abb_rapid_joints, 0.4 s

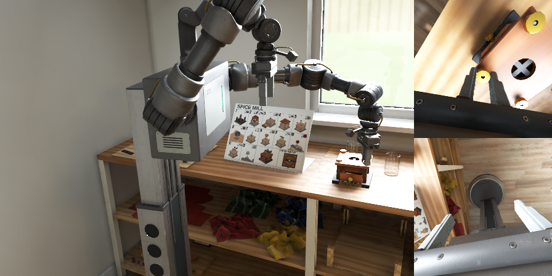R joints 142 7 -89 119 -66 47 -147, 316 -19 468, 0 0 -100, 0 -100 0, 110. L joints 91 26 -115 51 -70 16 137, 647 367 114, -1 0 -100, -34 94 0, 23. Torso joints 829. Base. Camera 555 -1208 755, -34 88 -33, 94 34 -6
T_ROB_R: MoveAbsJ [141.6,7.3,-89.4,118.9,-65.5,47.1,-147.3], vmax, fine, tool0;
T_ROB_R: g_MoveTo 110.0;
T_ROB_L: MoveAbsJ [90.6,26.5,-115.3,51.5,-70.5,15.8,137.2], vmax, fine, tool0;
T_ROB_L: g_MoveTo 23.2;
Set_torso [828.9];
Set_base [0.0,0.0,0.0];

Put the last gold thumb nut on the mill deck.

T_ROB_R: MoveAbsJ [141.6,7.3,-89.4,118.8,-65.5,47.1,-147.4], vmax, fine, tool0;
T_ROB_L: MoveAbsJ [94.7,25.5,-127.7,55.9,-61.6,22.9,87.8], vmax, fine, tool0;
T_ROB_L: g_MoveTo 0.3;
